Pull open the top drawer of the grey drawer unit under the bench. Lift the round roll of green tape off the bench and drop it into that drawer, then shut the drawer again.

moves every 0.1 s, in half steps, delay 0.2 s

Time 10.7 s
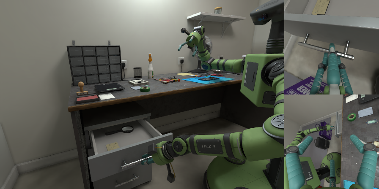C515 R576491482447555436425503566102e638518539 L504613383440566546550487585019e588545319

hold
hold
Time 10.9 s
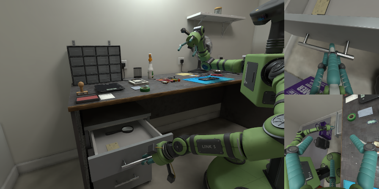C515 R576491482447555436425503566102e638518539 L504613383440566546550487585019e588545319

L502502497498500499524
hold
hold
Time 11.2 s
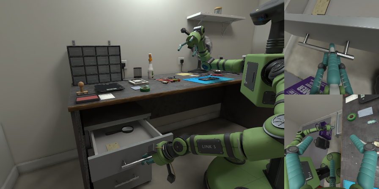C515 R576491482447555436425503566102e638518539 L504613383440566546550487585019e588545319

L500498500
hold
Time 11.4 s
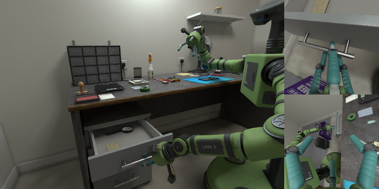C515 R576491482447555436425503566102e638518539 L504613383440566545550487585041e588545319

hold
L508490495
L521474485
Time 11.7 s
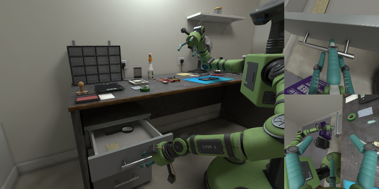C515 R576491482446555436425503566102e638518539 L504613383441567545550487585043e588544319

L537448478497506501500
L548424480490516501500
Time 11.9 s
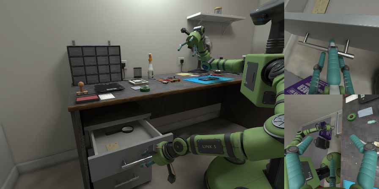C515 R576491482447555436425503566102e638518539 L504613383441566545550487585043e588544319

L548406499483526501500
L539396524476534501500
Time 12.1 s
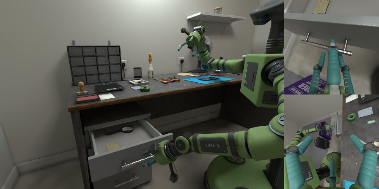C515 R576491482447555436425503566102e638518539 L507610381441567545551487585043e590542316

L526392549471538501500
L513390570470540503500
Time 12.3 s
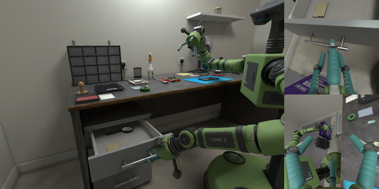C515 R576491482447555436425503566102e638518539 L510603380443568546555491583043e592536312

L505390586469542504500
L499392596469542504500
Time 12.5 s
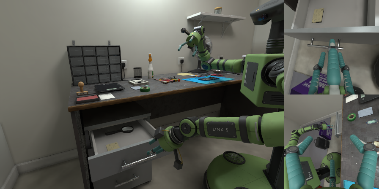C515 R576491482447555436425503566102e638518539 L513595383447571546563497578043e592533311

L496394601468542506500
L495396603470540507500
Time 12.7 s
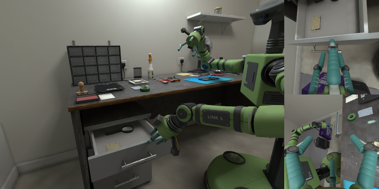C515 R576491482447555436425503566102e638518539 L513584391452575545573505568043e586532316

L497396602469538509500
L499396603469538509500
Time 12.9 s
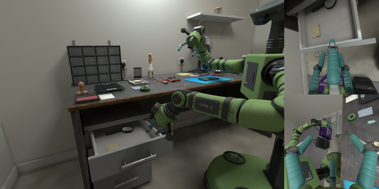C515 R576491482447555436425503566102e638518539 L513576399456579544580512558043e580532321

L504396604468538510500
L506396603469538511500e431452610
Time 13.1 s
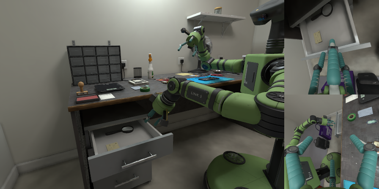C515 R576491482446555436425503566102e638518539 L512568407459581542586518548043e574531329

L512396602469538511500e441442609
L516396602469538511500e448434616
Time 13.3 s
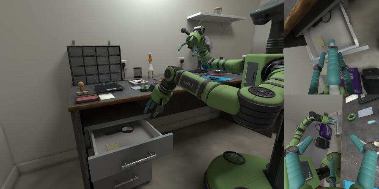C515 R576491482446555436425503566102e638518539 L513560415461584539590524537043e568529337

Re499500502 L519396602469538511500e459430618
L523400599468540513500e470426620
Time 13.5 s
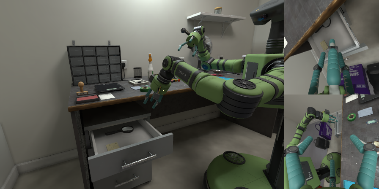C515 R576491482446555436425503566102e638518539 L513554421462585537592528529043e566526342

R500500500 L525406596468540513500
L525414591468538513500
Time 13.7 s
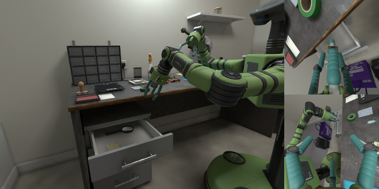C515 R576491482447555436425503566102e638518539 L515543431464587532593534513043e561518356

L523426588468538513500
L520442581470538514500
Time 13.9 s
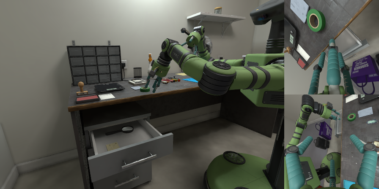C515 R576491482447555436425503566102e638518539 L516538437464588530593537503043e560515360

L515470571471538512500
L504500557473536514500
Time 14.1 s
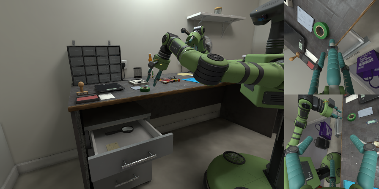C515 R576491482447555436425503566102e638518539 L518530446464590525591540487043e560507374

L499518539478528510500
L498518522486518508500
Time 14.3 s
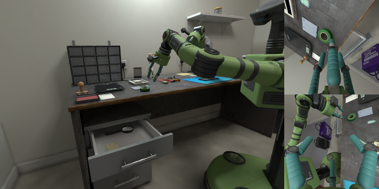C515 R576491482446555436425503566102e638518539 L520528451463591521587542474043e561505380

hold
hold
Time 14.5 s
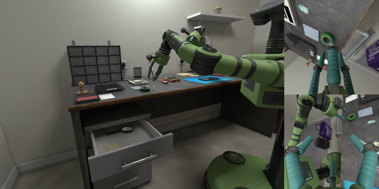C515 R576491482447555436425503566102e638518539 L519529454462591518584542465043e561505383

hold
hold
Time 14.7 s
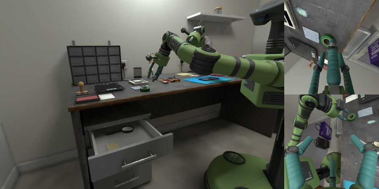C515 R576491482447555436425503566102e638518539 L519530455462591518582542462043e561505383

L489526503500506500500
L479548503500514500500
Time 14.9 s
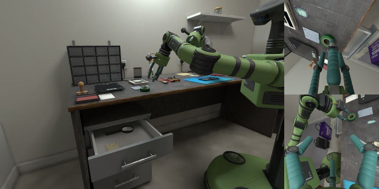C515 R576491482447555436425503566102e638518539 L520530455461591518582542462043e561505383

L473566505500516500500
L472568506500514500500
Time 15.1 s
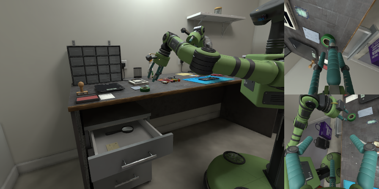C515 R576491482446555436425503566102e638518539 L519532455462591518581542461043e561506383

L479558508
L483548508
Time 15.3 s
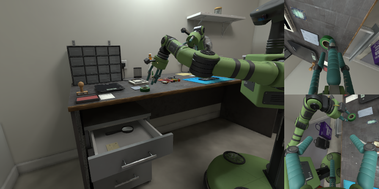C515 R576491482447555436425503566102e638518539 L517536456462591519580542458043e561508383

L486536508500502500500
L490528505
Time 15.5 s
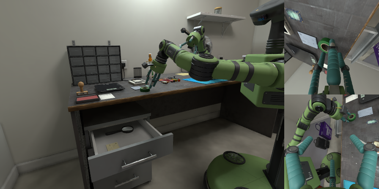C515 R576491482447555436425503566102e638518539 L515542456463591521579542455043e560512383

L493518503
hold
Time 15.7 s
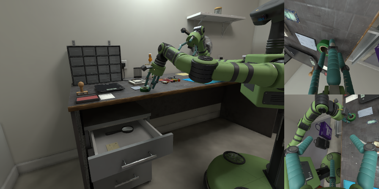C515 R576491482447555436425503566102e638518539 L514544457463591521578542455043e560513383

hold
hold
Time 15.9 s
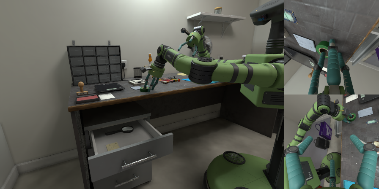C515 R576491482446555436425503566102e638518539 L513546457463591521578542454043e560514383

L499504502500500500460
L499504502500500500460
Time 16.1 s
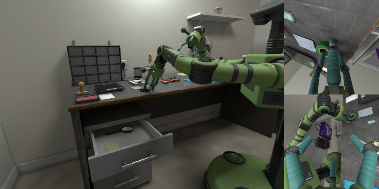C515 R576491482446555436425503566102e638518539 L513546457463591521578542454043e560514383

L497504501500500500460
L498502499500500500475
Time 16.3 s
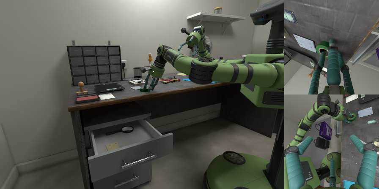C515 R576491482446555436425503566102e638518539 L513546457463591521578542454025e560514383

L498500499
L498480496
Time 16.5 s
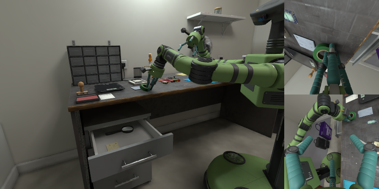C515 R576491482446555436425503566102e638518539 L513546457463591521578543454017e560514383

L495454492
L491430487e505456503
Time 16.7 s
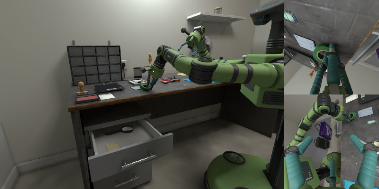C515 R576491482446555436425503566102e638518539 L513546457463591521578542454017e560514383

L488422481
L488440481
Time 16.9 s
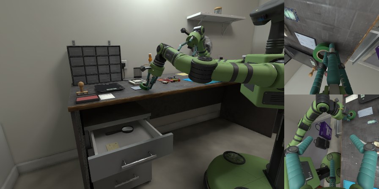C515 R576491482447555436425503566102e638518539 L512541456464591521578542454017e561511384

hold
hold
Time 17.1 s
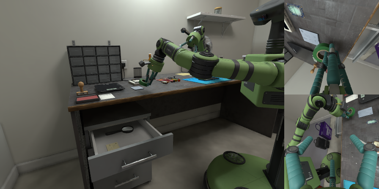C515 R576491482446555436425503566102e638518539 L512535455464591521578542454017e561507384

L498496499
hold
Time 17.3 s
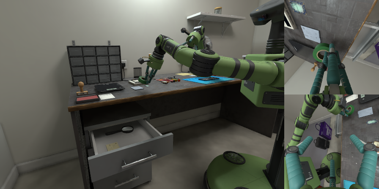C515 R576491482447555436425503566102e638518539 L511534454464591521578542454017e561507383

hold
L494496472503496499500
L488496443505490496500
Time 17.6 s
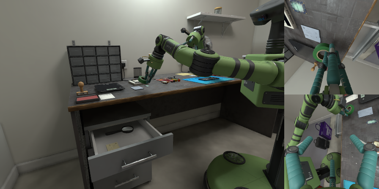C515 R576491482447555436425503566102e638518539 L511533454464591521578542454017e561506383

L486502406509482494500
L489514385513474491500
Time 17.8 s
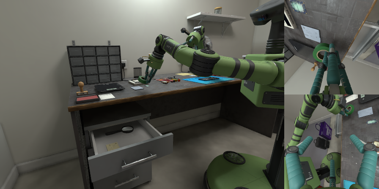C515 R576491482447555436425503566102e638518539 L511533454463591521578542455017e561506383

L495532376515468491500
L500550380515462491500
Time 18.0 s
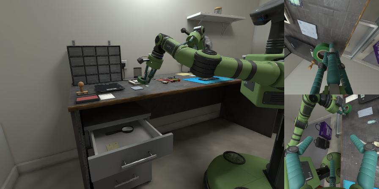C515 R576491482447555436425503566102e638518539 L509533445464591522582542460017e560508373

L501570392516458489500e512546390
L500586410518456490500
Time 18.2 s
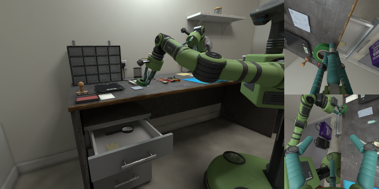C515 R576491482447555436425503566102e638519539 L509535435464590523586542470017e560512363

L494600430518456490500
L486610447518456490500
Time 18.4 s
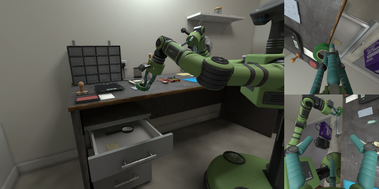C515 R576491482447555436425503566102e638519539 L509541427464590523590541482017e561516355

L479618461518456490500
L475626472517454492500
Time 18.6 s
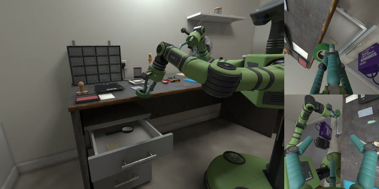C515 R576491482447555436425503566102e638519539 L509547422463590523592539492017e562518352

L474632481517456492500
L472636487517456492500
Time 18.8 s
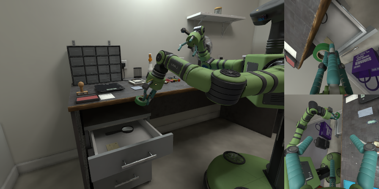C515 R576491482447555436425503566102e638518539 L507558418463590523593536508017e564525347

L474638493516458493500e510558504
L476638497516460493500e507556511
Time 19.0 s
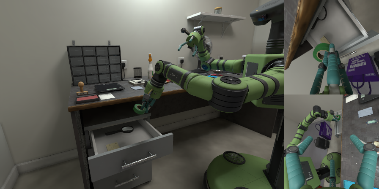C515 R576491482447555436425503566102e638518539 L505569417463590522592533521017e564530347

L478632501515462495500
L482624503513466494500
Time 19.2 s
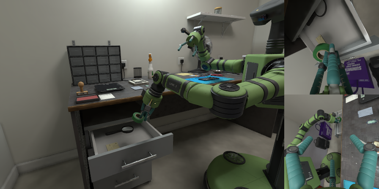C515 R576491482447555436425503566102e638518539 L502580416462590522590530533017e565535348

L485610502512470496500
L489594503509476496500
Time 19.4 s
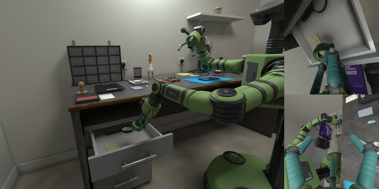C515 R576491482446555436425503566102e638519539 L501590416461590521586527543017e566539349

L492576502507480497500
L493560503506484499500
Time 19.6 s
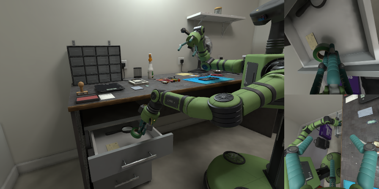C515 R576491482446555436425503566102e638518539 L499599417461590521583524551017e566543351

L496540502
hold
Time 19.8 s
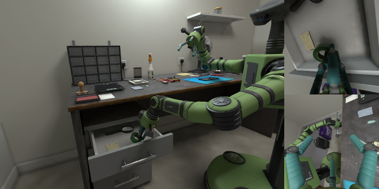C515 R576491482446555436425503566102e638518539 L499605417461590521580522556017e567545353

hold
hold
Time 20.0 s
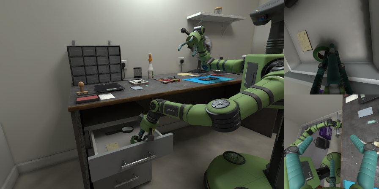C515 R576491482447555436425503566102e638518539 L498608417460589520578522558017e567547353

hold
L500500500501500498526
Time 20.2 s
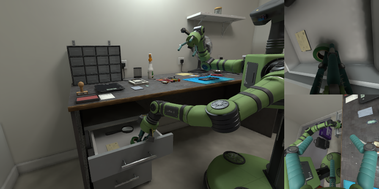C515 R576491482447555436425503566102e638518539 L498609417460589520578522558017e567547353

hold
hold
